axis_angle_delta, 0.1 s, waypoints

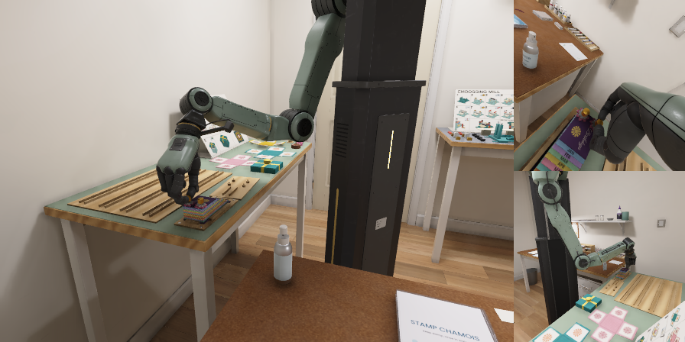R -29 549 53, 0 0 -100, -70 71 0, 2, tips 22 40 128, 25 69 130, 8 54 76, -14 51 67. Base. Camera -705 721 342, 84 -46 -30, -49 -87 -1

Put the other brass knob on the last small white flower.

position: 0.1 -0.1 0.0; rotation: 0.00 0.00 -1.00 18.7; gripper: 0.1; thumb: 0.1 0.4 -0.2; index: 0.0 -0.3 -0.1; middle: 0.0 0.0 0.0; ring: 0.0 0.0 0.0
base: 0.0 0.0 0.0
